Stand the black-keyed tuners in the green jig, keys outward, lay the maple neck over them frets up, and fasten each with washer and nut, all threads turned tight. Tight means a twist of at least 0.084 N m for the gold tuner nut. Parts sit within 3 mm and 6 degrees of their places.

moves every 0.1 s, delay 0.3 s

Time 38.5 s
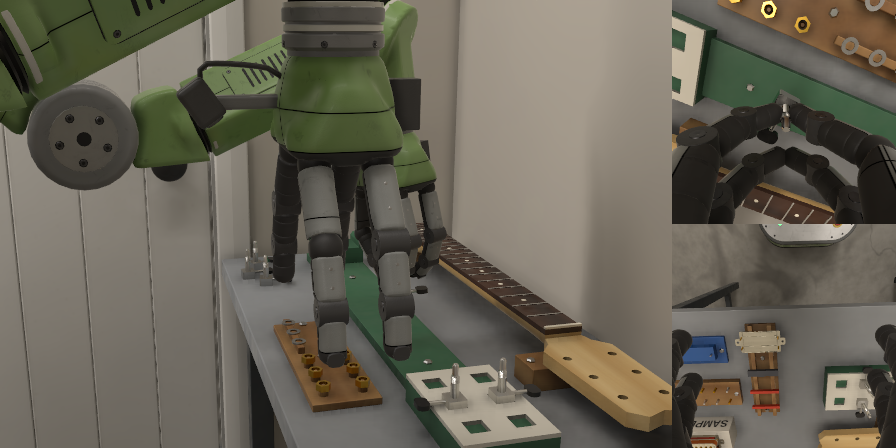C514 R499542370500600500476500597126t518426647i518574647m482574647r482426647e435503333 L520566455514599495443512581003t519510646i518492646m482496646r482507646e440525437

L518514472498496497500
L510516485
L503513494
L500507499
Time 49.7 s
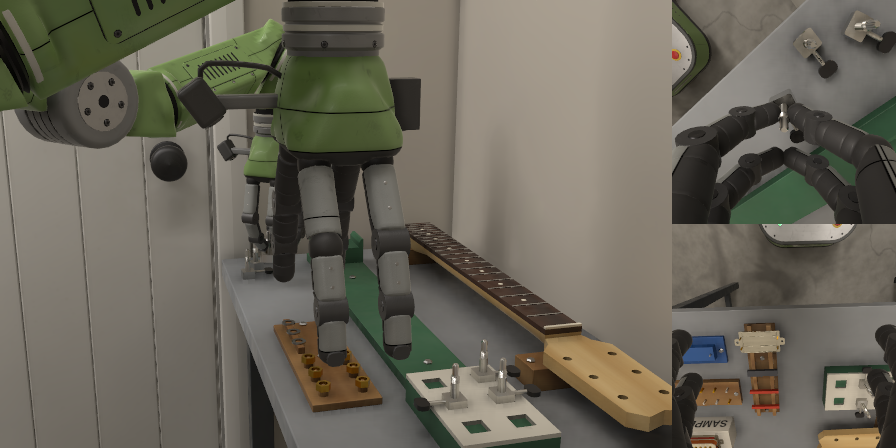C514 R499542370500600500476500597126t518426647i518574647m482574647r482426647e435503333 L479571517500600500548500587003t519509647i518490647m482494645r482507646e432518456

L521499440494551501500t500490495i500514494m500511495r500490495
L521499441494551500500i500515494r500489495
L520499443493550499500
L520499445493550499500
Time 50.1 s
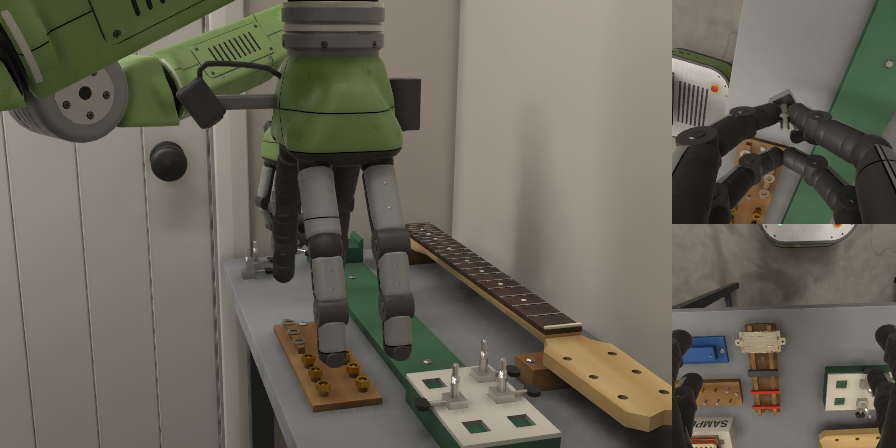C514 R499542370500600500476500597126t518426647i518574647m482574647r482426647e436503333 L488566494496600496592505540003t519509647i518490647m482494645r482506646e432516447

L521499447493550498500
L522499448492550498500
L523499449491549497500
L524499450490549496500
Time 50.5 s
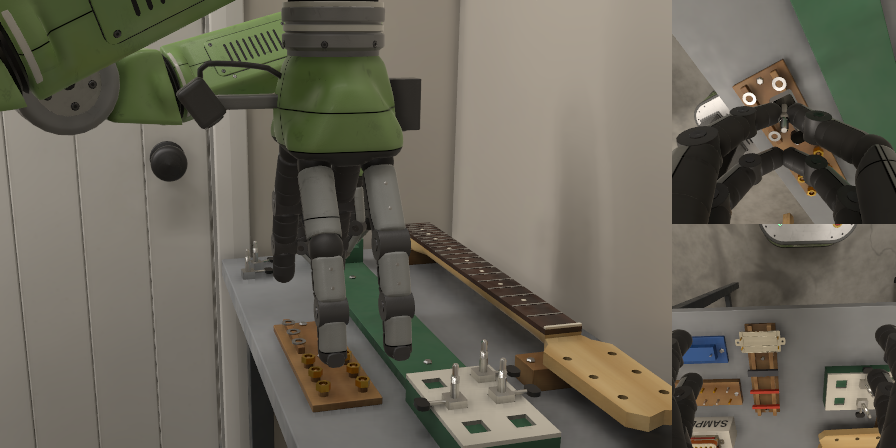C514 R499542370500600500476500597126t518426647i518574647m482574647r482426647e435503333 L498565469492599492593505465002t519509647i518491647m482494645r482505645e434513440

L524500452490548496500
L525502454491547495500
L522506460491540495500
L517512469493530496500
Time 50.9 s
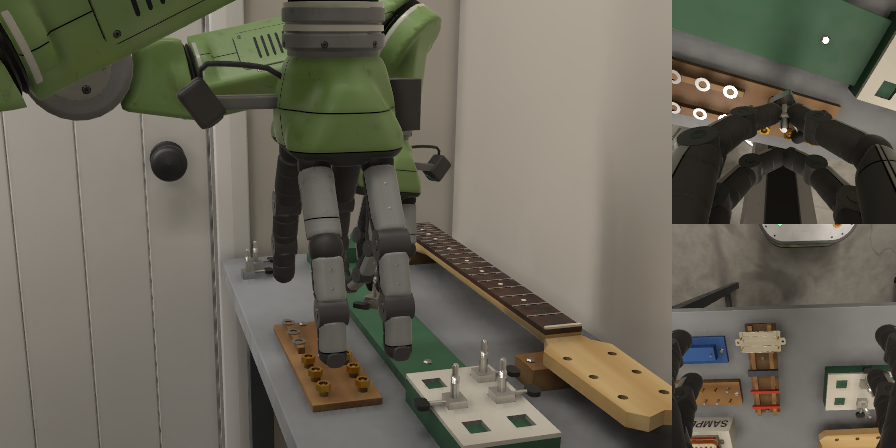C514 R499542369500600500476500597126t518426647i518574647m482574647r482426647e435503333 L508565447487598488544494410002t519509647i518491647m482494645r482505645e441509435

L511516481495519497500
L505515491497509498500
L500510497499503499500
L499504500t500492497i500513494m500509496r500492496
